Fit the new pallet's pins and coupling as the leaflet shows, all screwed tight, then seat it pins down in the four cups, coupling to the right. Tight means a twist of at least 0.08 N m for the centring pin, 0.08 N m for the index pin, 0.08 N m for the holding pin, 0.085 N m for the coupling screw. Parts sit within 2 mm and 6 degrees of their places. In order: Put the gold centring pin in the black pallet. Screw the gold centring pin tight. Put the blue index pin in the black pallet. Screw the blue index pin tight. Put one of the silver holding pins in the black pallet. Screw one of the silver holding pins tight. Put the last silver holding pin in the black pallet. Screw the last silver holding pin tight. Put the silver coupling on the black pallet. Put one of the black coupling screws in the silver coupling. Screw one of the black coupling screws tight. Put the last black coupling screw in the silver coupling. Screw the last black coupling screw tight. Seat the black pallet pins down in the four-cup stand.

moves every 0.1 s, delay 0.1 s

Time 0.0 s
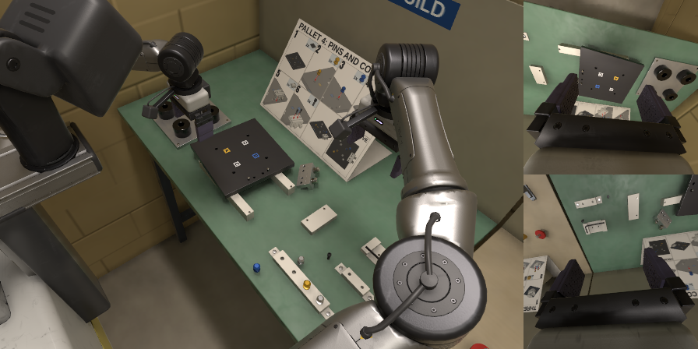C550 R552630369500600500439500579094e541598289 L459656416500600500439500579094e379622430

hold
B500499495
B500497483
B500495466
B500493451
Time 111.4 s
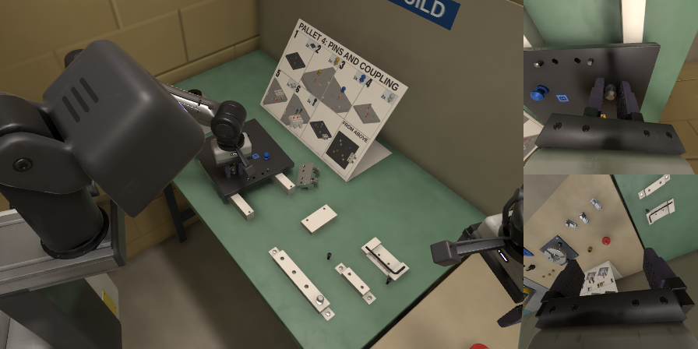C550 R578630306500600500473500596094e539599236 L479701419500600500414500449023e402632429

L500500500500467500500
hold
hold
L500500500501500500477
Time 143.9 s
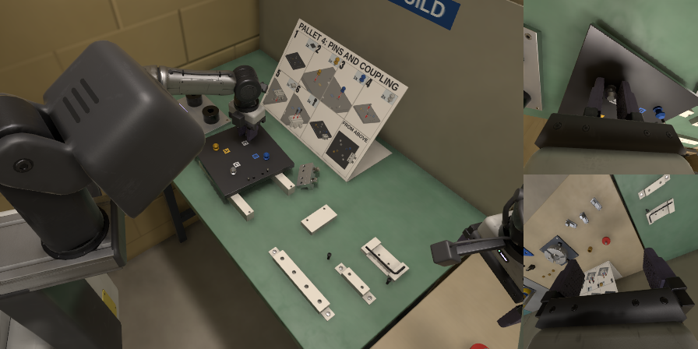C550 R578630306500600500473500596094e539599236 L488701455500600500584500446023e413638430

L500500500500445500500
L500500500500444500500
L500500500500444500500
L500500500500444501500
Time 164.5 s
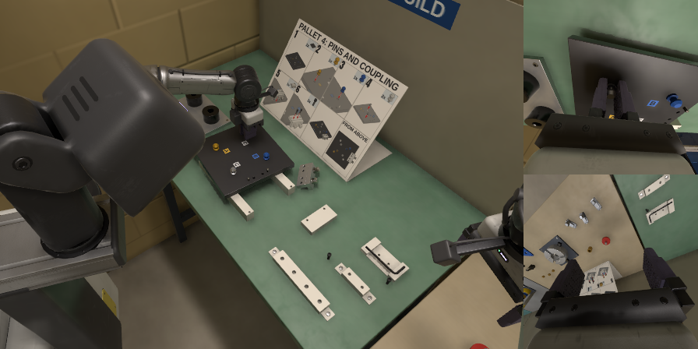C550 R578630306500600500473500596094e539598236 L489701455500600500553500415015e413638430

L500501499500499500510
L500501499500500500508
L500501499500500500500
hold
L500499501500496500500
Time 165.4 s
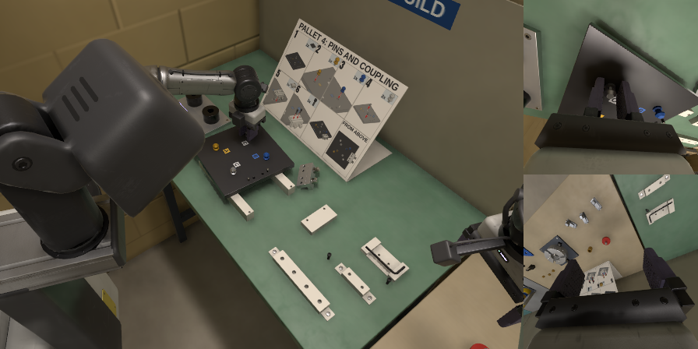C550 R578630306500600500473500596094e539598236 L489701455500600500584500446023e413638430

L500500500500444500500
L500499501500444500500
L499500500500445500500
L500500500500444500500
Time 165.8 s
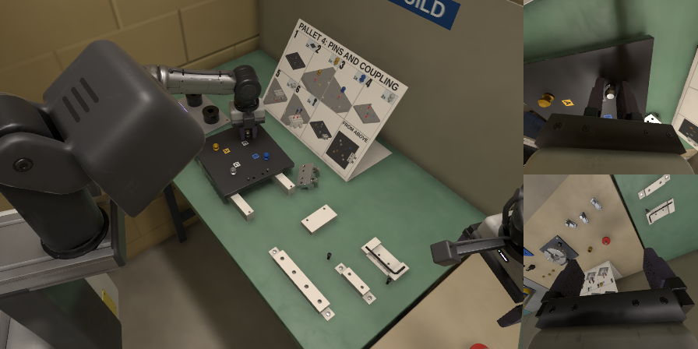C550 R578630306500600500473500596094e539599236 L489701455500600500596500526023e413637430

L500500500500444501500
L500500500500445501500
L500500500500445500500
L500500500500444500500
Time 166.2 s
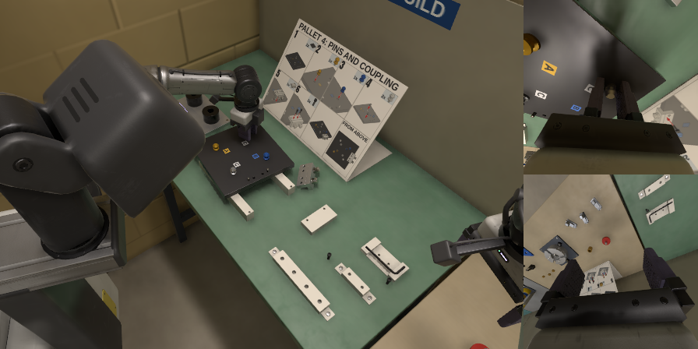C550 R579630306500600500473500596094e539599236 L488701455500600500545500589023e413638430

L500500500500444500500
L500500500500444500500
L500500500500444500500
L500500500500444500500
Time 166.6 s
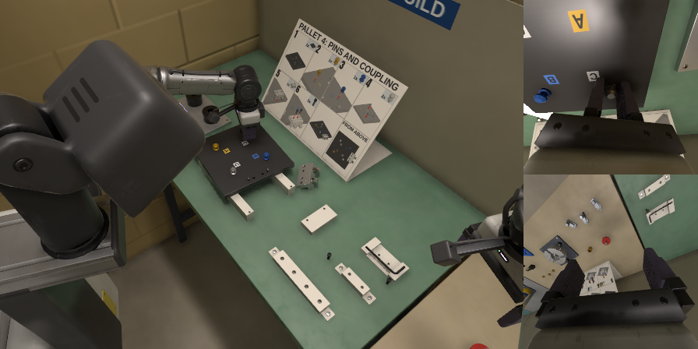C550 R578630306500600500473500596094e539599236 L488701455500600500454500589023e413638430

L500500500500445500500e499498500
L500500500500445500500
L500499500500445500500
L500500500500444500500
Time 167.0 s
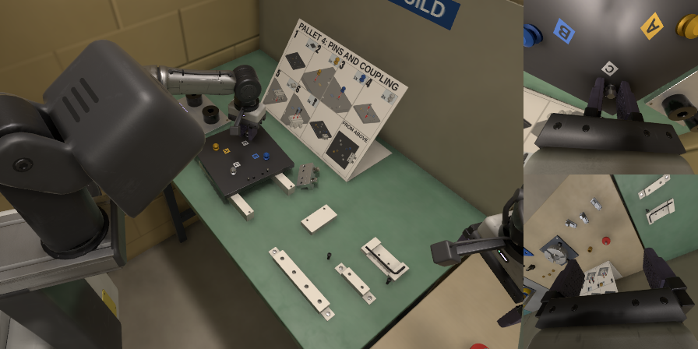C550 R578630306500600500473500596094e539599236 L488701455500600500407500536023e413638430

L500500500500444500500
L500500500500444500500
L500500500500444500500
L500500500500445500500
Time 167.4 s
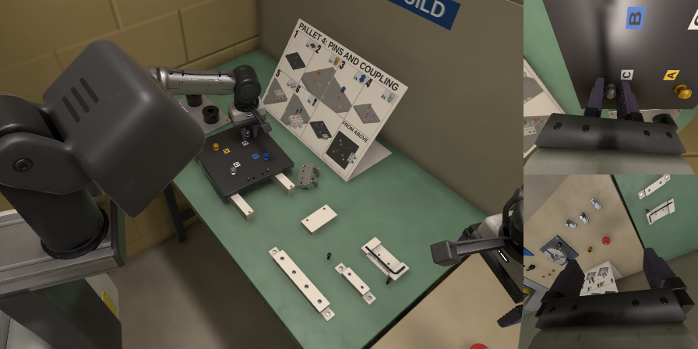C550 R578630306500600500473500596094e539599236 L488701455500600500416500446023e412639430

L500500500500445500500e502497501
L500500500500448500500
L500499500500467500500
hold
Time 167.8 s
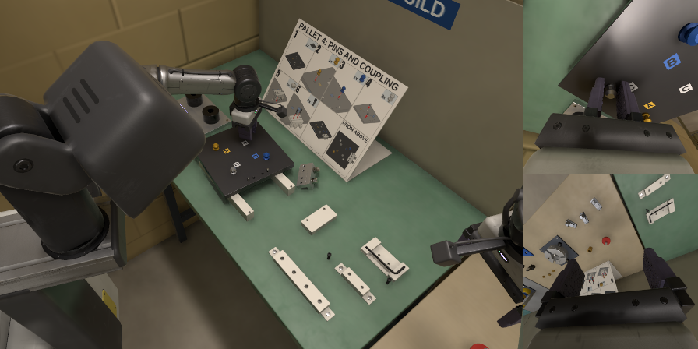C550 R579630306500600500473500596094e539599236 L489701455500600500467500405023e413638430

hold
L500500500500500500477
hold
hold
hold
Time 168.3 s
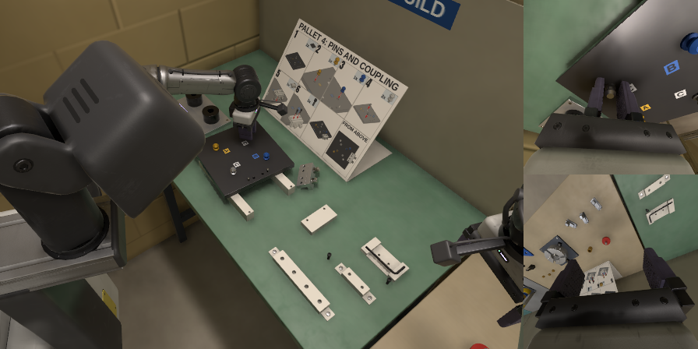C550 R578630306500600500473500596094e539599236 L488701455500600500471500404017e412638430

hold
hold
L500500500500504500500
L500500500500523500500
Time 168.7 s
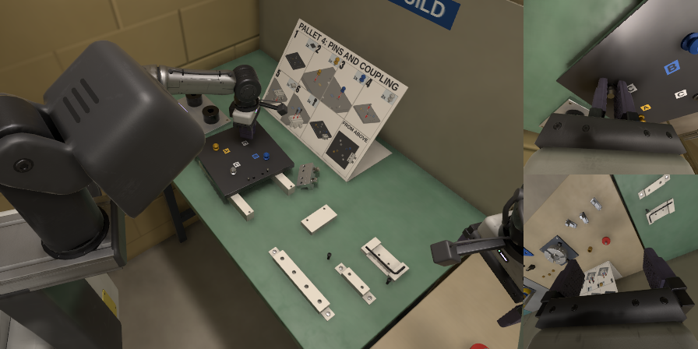C550 R578630306500600500473500596094e539599236 L488701455500600500469500405015e412638430

L500500500500544500500
L500500500500554500500
L500500500500555500500
L500500500500555500500
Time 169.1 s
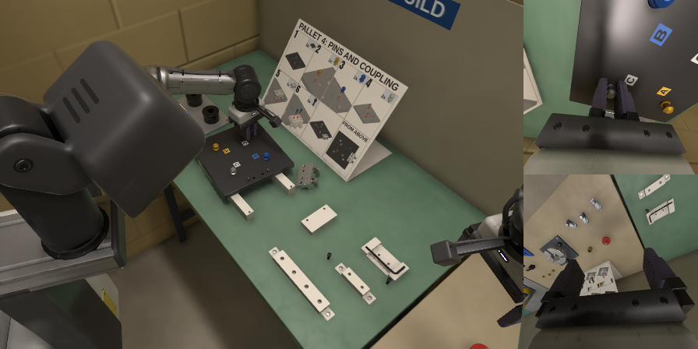C550 R578630306500600500473500596094e539599236 L488701455500600500414500450015e412638430

L500500500500556500500
L500500500500556500500
L500500500500556500500
L500500500500556500500
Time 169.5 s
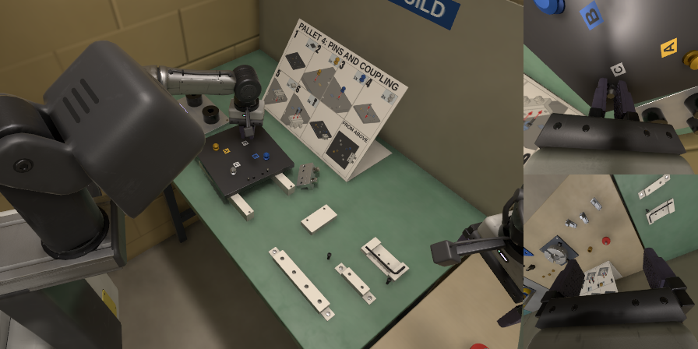C550 R578630306500600500473500596094e539599236 L488701455500600500405500531015e412638430

L500500500500555500500
L500500500500555500500
L500500500500556500500e500498500
L500500500500556500500
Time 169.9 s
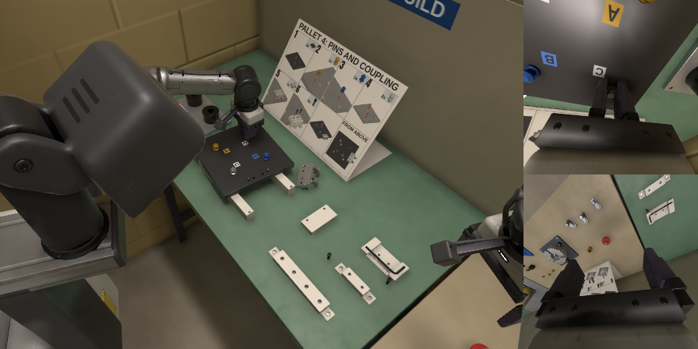C550 R578630306500600500473500596094e539599236 L488701455500600500449500586015e412638430

L500500500500556500500
L500500500500556500500
L500500500500555500500
L500499500500555500500
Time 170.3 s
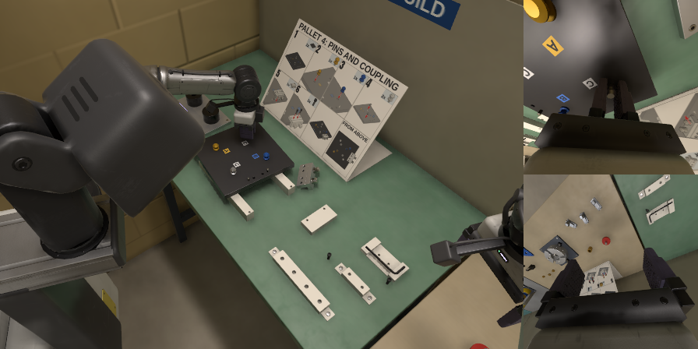C550 R578631306500600500473500596094e539598236 L488701455500600500530500595015e413638430

L500499500500556500500
L500499499500556500500
L500500499500557500500e502497501
L500500500500557500500
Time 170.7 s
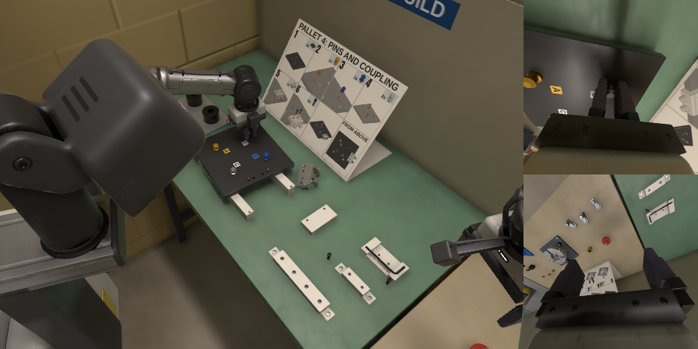C550 R579630306500600500473500596094e539598236 L489701455500600500594500533015e413638430

L500500500500556500500
L500500500500556500500
L500500500500553500500
L500500500500534500500
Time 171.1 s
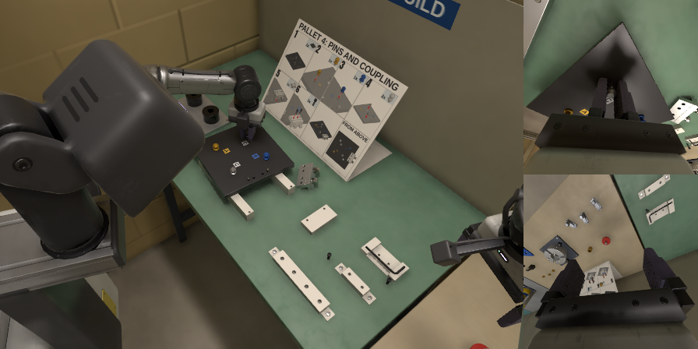C550 R578630306500600500473500596094e539598236 L488701455500600500589500454015e413637430

hold
hold
hold
L500500500500501500510
L500500500500501500508
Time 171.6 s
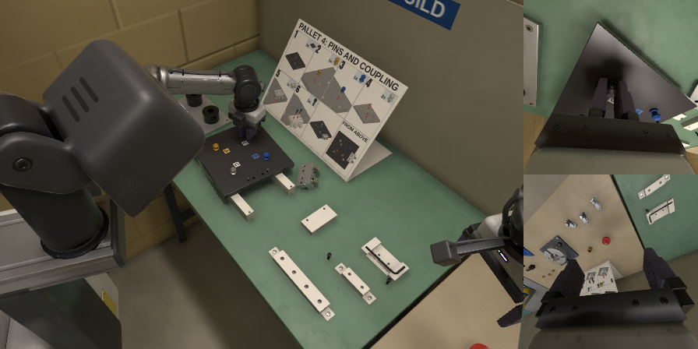C550 R578630306500600500473500596094e539598236 L488701455500600500583500445015e413638430

hold
hold
L501493500500496500540
L501480499500490500540
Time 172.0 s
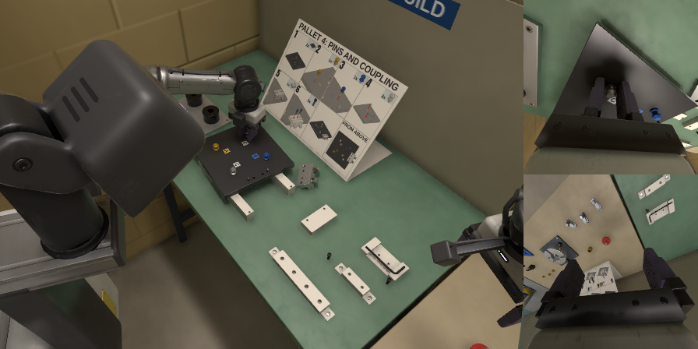C550 R578630306500600500473500596094e539598236 L488701455500600500583500445023e413638430

L508477494500481500540
L519485485499469500540
L530495475498459500540
L536499470498454500540
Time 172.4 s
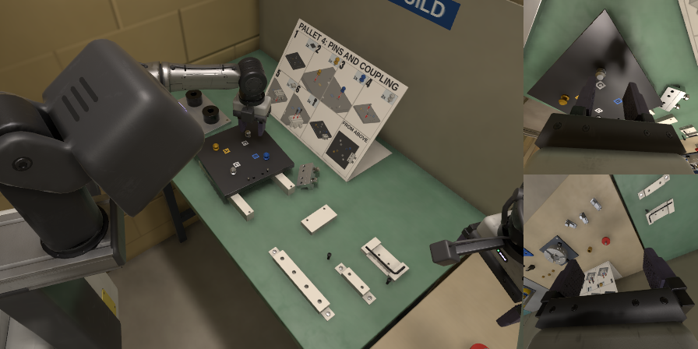C550 R578631306500600500473500596094e539599236 L494693451500600499598500478049e414637430

L538500469497453500540e531512497
L539500469495453499500
L538500469495453498500
L537501469495452497500
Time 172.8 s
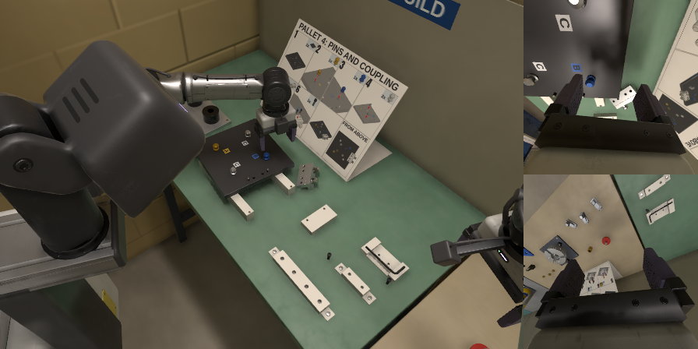C550 R578630306500600500473500596094e539599236 L511693438503600495589500546085e427643429

L535502472496454497500
L531504476497457496500
L527507480498463496500
L521512484499471498500
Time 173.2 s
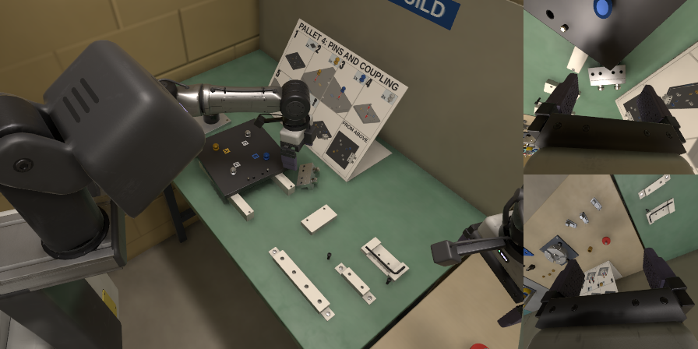C550 R579630306500600500473500596094e539599236 L525694426513599495541500591093e437649426

L514511489499481499500
L506505495
L501501500500498499500
hold
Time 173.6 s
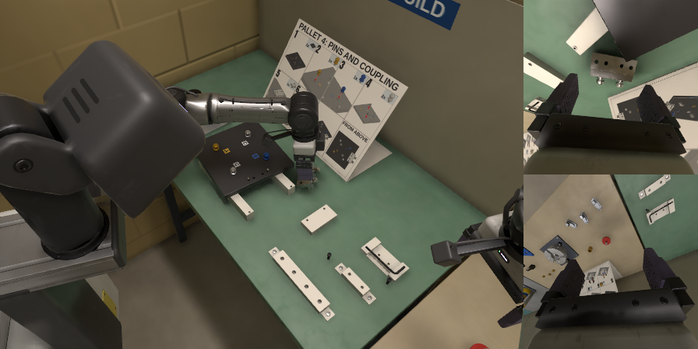C550 R578630306500600500473500596094e539599236 L531698423515599497519500598093e442652424

hold
L502509500
L503518501
L503521500
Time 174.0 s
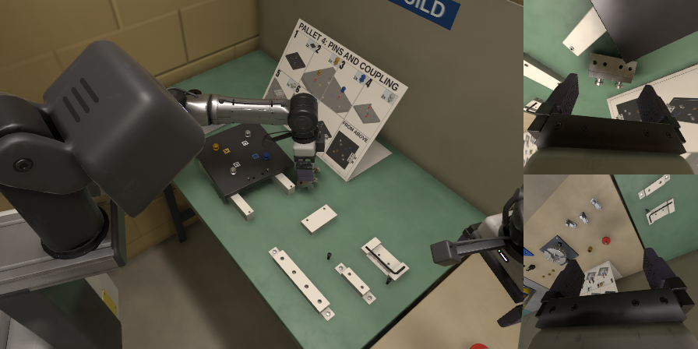C550 R578630306500600500473500596094e539599236 L531701423516599497519500598093e442653424

L503518499
L502516500
L502514500
L501509500e502500499
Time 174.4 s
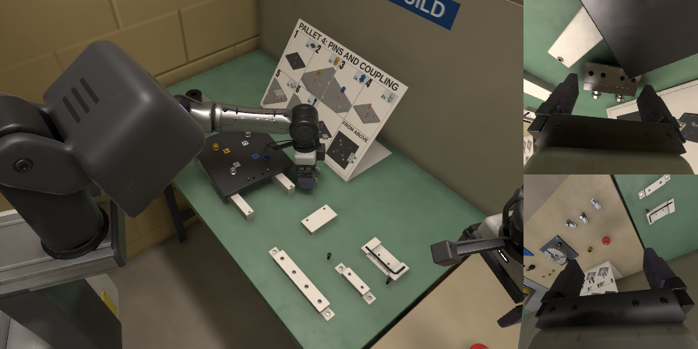C550 R578630306500600500473500596094e539599236 L532709423516599497519500598093e444657422

hold
hold
L500499500500500500460
L500500500500500500460
L500500500500500500460
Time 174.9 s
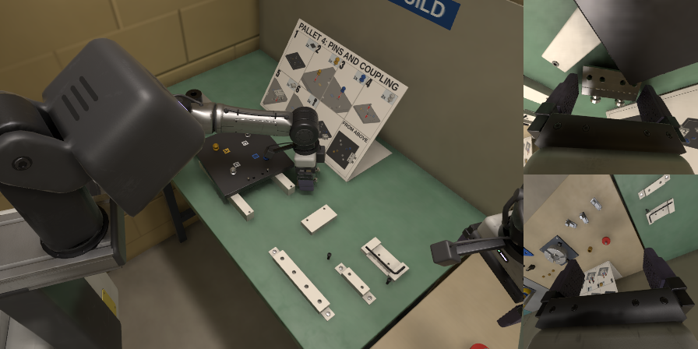C550 R578631306500600500473500596094e539598236 L532710423515599497519500598093e444656422

hold
L500500500500500500460
L500500500500500500460
L500500500500500500490
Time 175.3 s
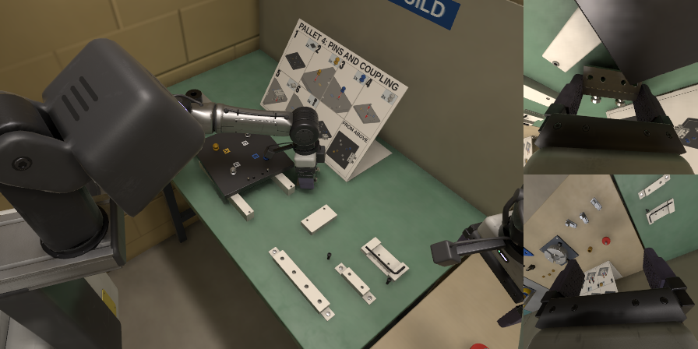C550 R578630306500600500473500596094e539598236 L532710423515599497519500598080e444656422

L500500500500500500490
L500500500500500500490
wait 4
L500488500
L500475500500502501500
L497464499501511502500
L491461497502521504500
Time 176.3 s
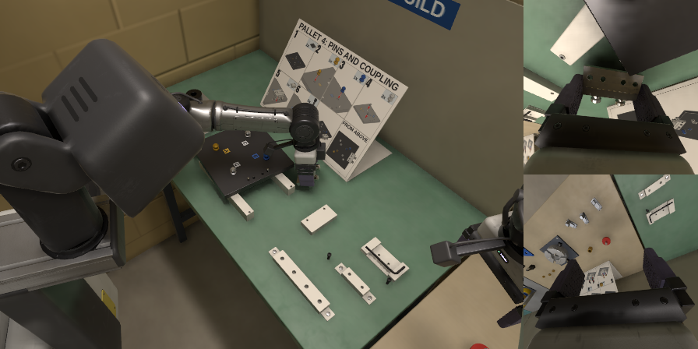C550 R578631306500600500473500596094e539598236 L532705423515599496520500598080e444654423

L474471492504527509500
L458486487507529513500
L450497485510528515500
L450501486512527516500
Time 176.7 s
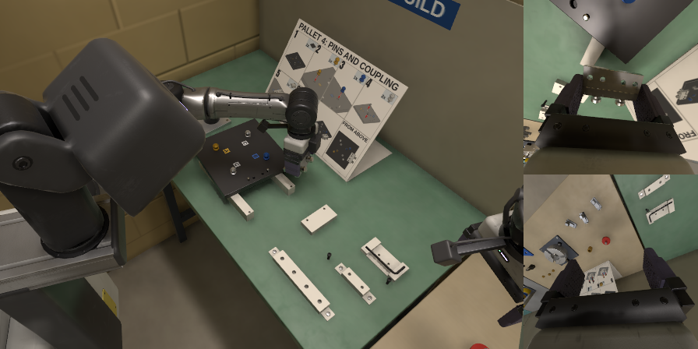C550 R579630306500600500473500596094e539598236 L522693419502600500554499584080e439648426

L458503489513524515500
L466505491513520512500
L474508493511515509500
L480509495508510506500
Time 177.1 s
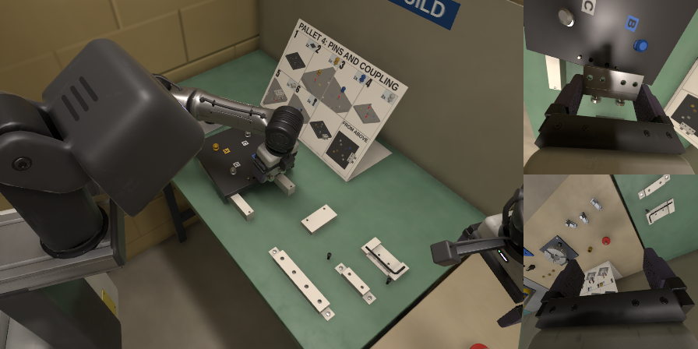C550 R578630306500600500473500596094e539598236 L502694414484596523582499557080e432646428

L489506497504505503500
hold
hold
hold
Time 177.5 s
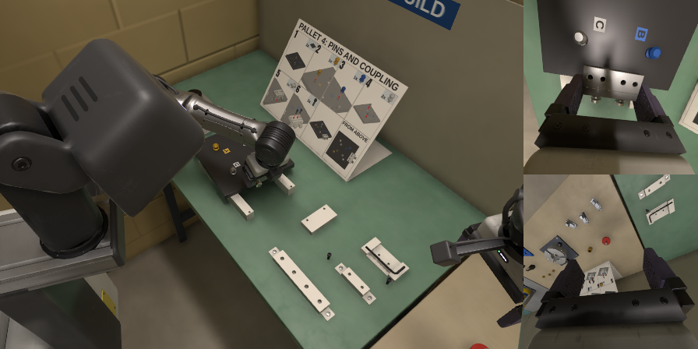C550 R578630306500600500473500596094e539598236 L498696412482594529586500552080e430646428

L500504500
L500508501
L500508501
L500506501
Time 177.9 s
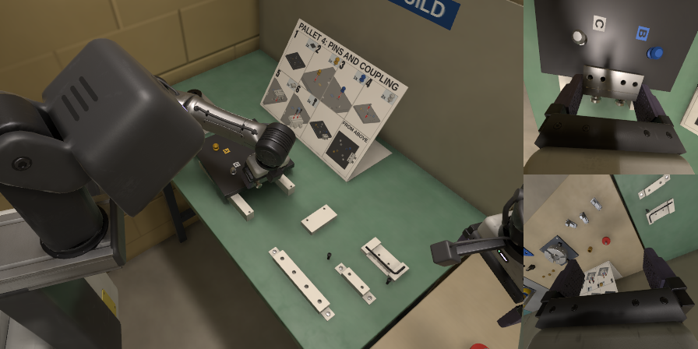C550 R578630306500600500473500596094e539598236 L498699413482594529586500552080e431647428

L500506501
L500506501
L500507500
L500506500
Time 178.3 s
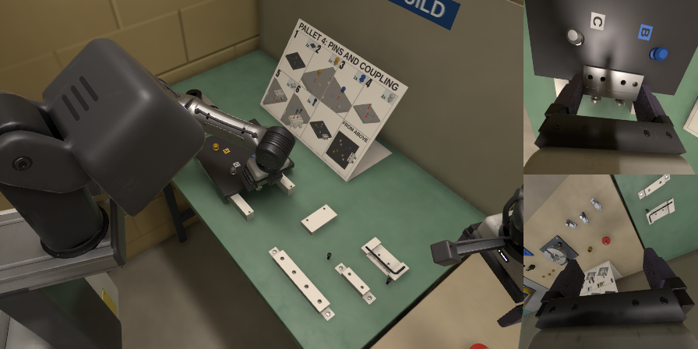C550 R578630306500600500473500596094e539598236 L498701413482594529586500552080e431648428

L500504500
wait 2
L500500499
hold
L500500500
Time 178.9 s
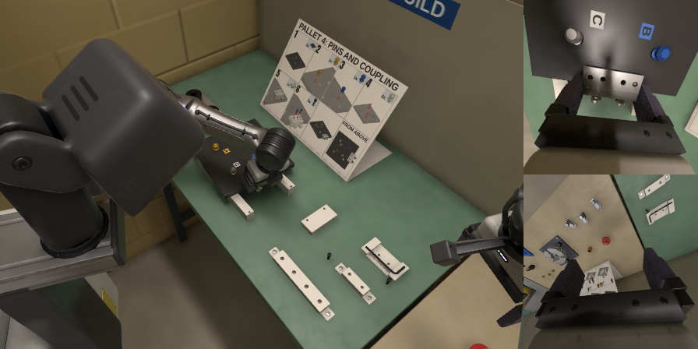C550 R578631306500600500473500596094e539598236 L498702413482594529585500552080e431648427

hold
hold
hold
hold
hold
L500500500500500500514
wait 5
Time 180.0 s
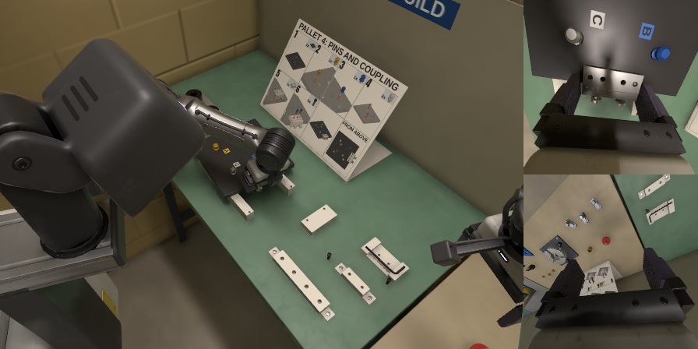C550 R578630306500600500473500596094e539598236 L498702413482594529585500552091e431648428

L500497500500500500460
L500487500500498500460
L502478497500495500460
L510474487500489500500
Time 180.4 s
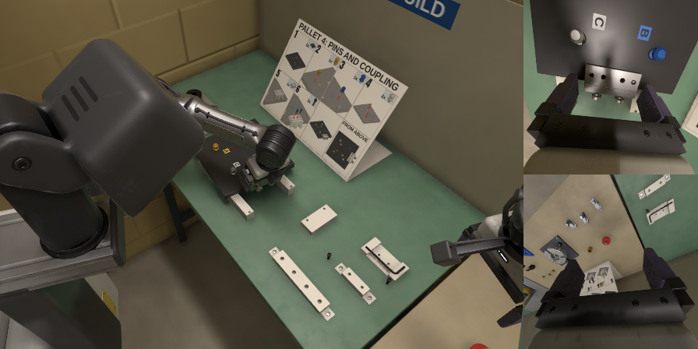C550 R578630306500600500473500596094e539598236 L499697412481594528584500555085e431647428

L519476473500484500460e530501494
L528486461498482498460e541496491
L532496455497483497460e544492489
L533500454495483495466e541490488
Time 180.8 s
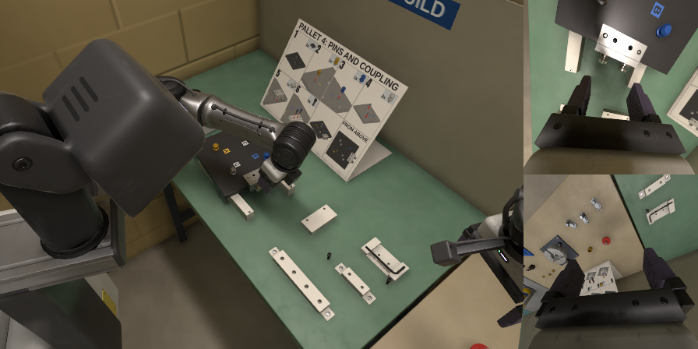C550 R579630306500600500473500596094e539598236 L508690400478595522570500572053e442646426

L534500454494483493500e538493486
L535500454494483492500
L535502453494483491500
L534504454495482491500
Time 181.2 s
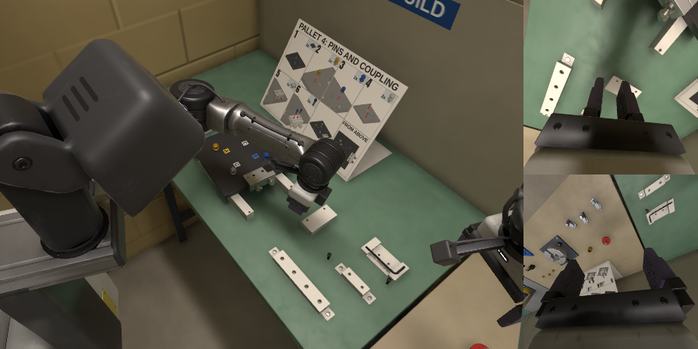C550 R578630306500600500473500596094e539598236 L525690378485599508546500589024e463646417

L532508457496482491500
L527515465496484491500
L520521475497487492500
L513524484499489494500
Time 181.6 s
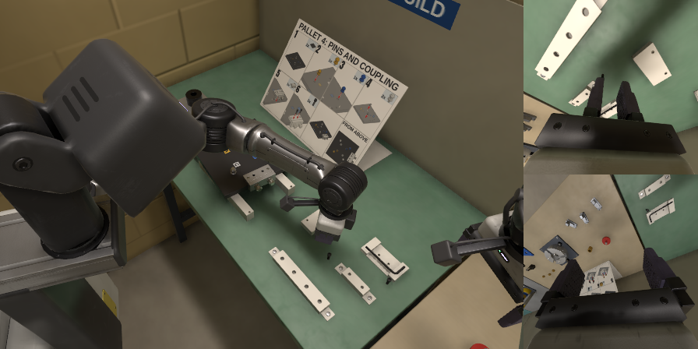C550 R579630306500600500473500596094e539598236 L536695363495600501526500597024e471650411

L508523490499491496500
L504514495499495498500
L501505499
hold
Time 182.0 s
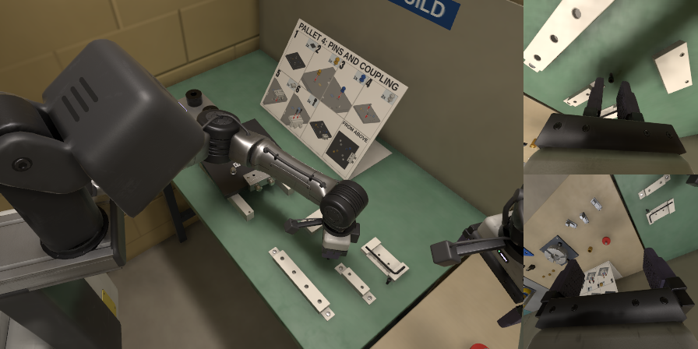C550 R578630306500600500473500596094e539598236 L539702359499600500515501599024e473656407

hold
L500507501
L500515501
L500517500e499504499
L500515500
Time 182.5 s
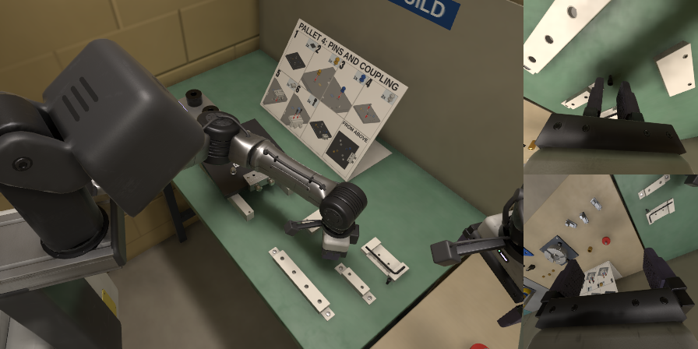C550 R578630306500600500473500596094e539598236 L540706360500600499515501599024e473657407

L501508501
L500503500
hold
L500500500500500499476
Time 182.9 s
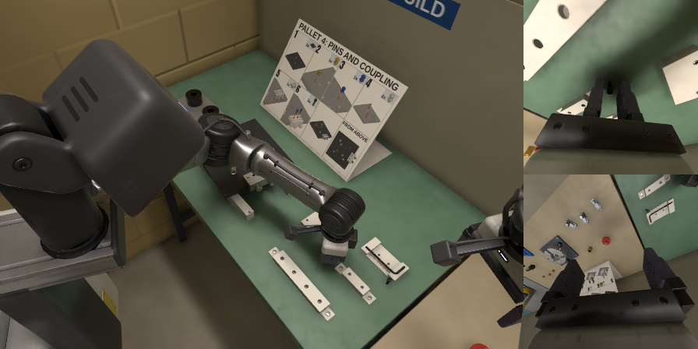C550 R578630306500600500473500596094e539598236 L540710360499600500516501599024e473658407

hold
hold
hold
hold
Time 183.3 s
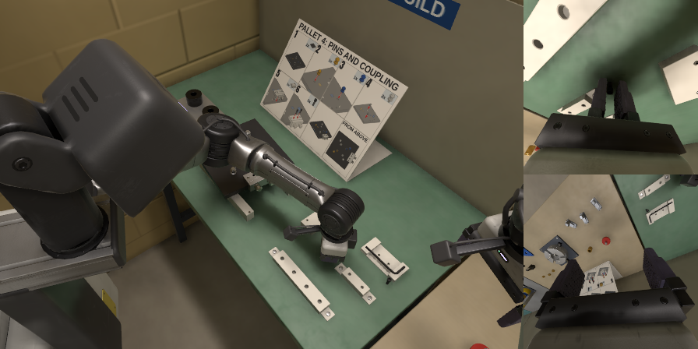C550 R578630306500600500473500596094e539598236 L540710360500600500516500599009e472658407

hold
hold
hold
L500486500500494500500
L500470500500486500500
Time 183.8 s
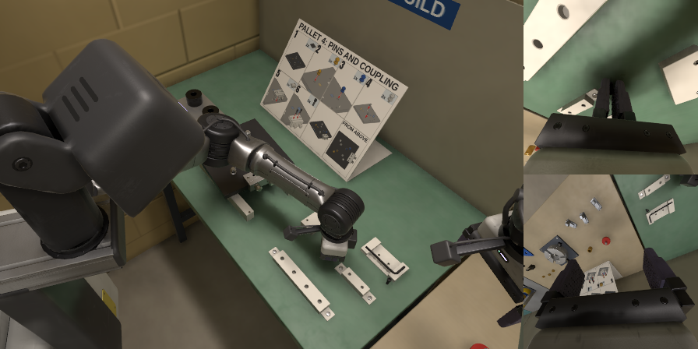C550 R578631306500600500473500596094e539598236 L539708360500600500512500599008e473658407

L500456502500473501500
L496453505500461501500
L486465517500455500500
L475481529500454500500e472491523
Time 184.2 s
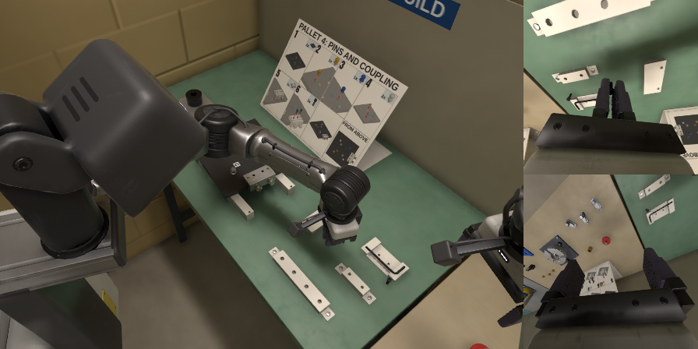C550 R579630306500600500473500596094e539598236 L538691361501600500469501595008e473653409

L467493538500455501500
L466498542500456501500
L465501543500457500500
L465501542500457500500
